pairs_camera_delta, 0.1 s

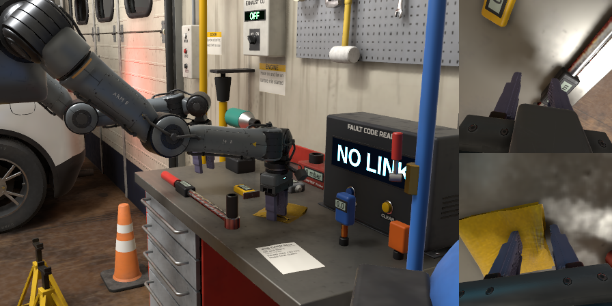R 132 169 1408, 2 97 24, -61 20 -77, 42. L -81 45 1633, 7 95 29, -69 26 -68, 42. Base. Camera 493, 0 -98 -22

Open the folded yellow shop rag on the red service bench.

R: position x=+0 y=+2 z=+1 | L: position x=+0 y=+0 z=+0 | base forward=+0 left=+0 turn_left=+0.0
